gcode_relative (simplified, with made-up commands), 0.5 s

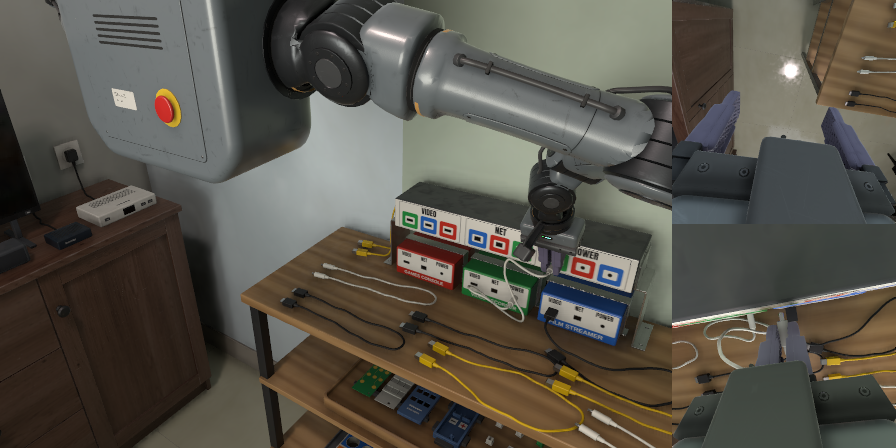R 427 -404 162, 40 0 -92, 0 -100 0, 10. L 360 370 359, 0 0 -100, 0 -100 0, 94. Base. Camera -471 -613 704, 69 55 -46, 60 -80 -5

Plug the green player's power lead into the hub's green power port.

T1 G91 G1 X17.7 Y0.0 Z3.8 A-0.4 B-1.8 C0.4 S0.3
